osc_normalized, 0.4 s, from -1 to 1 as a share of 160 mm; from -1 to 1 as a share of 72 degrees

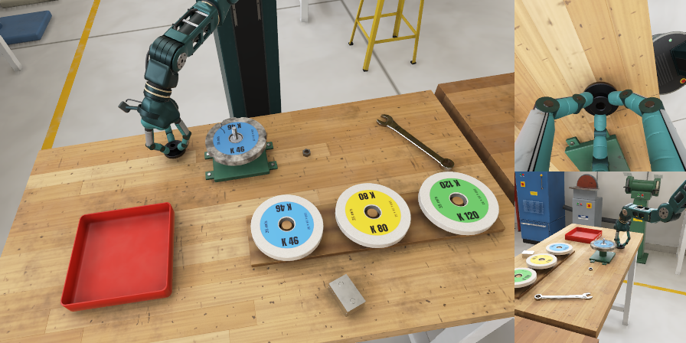R 426 -385 37, -1 0 -100, -46 89 0, 26, tips 0 -21 151, 19 11 152, -19 11 152. Base. Camera 1131 -343 697, -62 15 -77, 34 93 -9

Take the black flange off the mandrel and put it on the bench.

[-0.001, -0.004, -0.069, 0.000, 0.000, 0.000, 0.67, 0.000, -0.085, 0.034, 0.132, 0.056, 0.069, -0.132, 0.056, 0.069, 0.000, 0.000, 0.000]
